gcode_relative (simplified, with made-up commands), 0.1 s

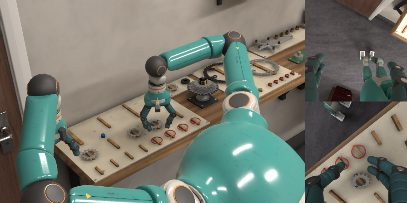R 404 -263 910, 1 1 -100, 84 55 1, 46, tips 0 -32 146, 12 31 146, -12 31 147. L 399 252 1105, 0 0 -100, 0 -100 0, 126, tips 0 75 145, 12 -74 147, -12 -74 147. Base. Camera -331 964 1913, 44 -72 -53, -87 -50 -5

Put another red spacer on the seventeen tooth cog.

T1 G91 G1 X0.6 Y3.5 Z-7.6 A0.2 B0.1 C-0.5 S46.1
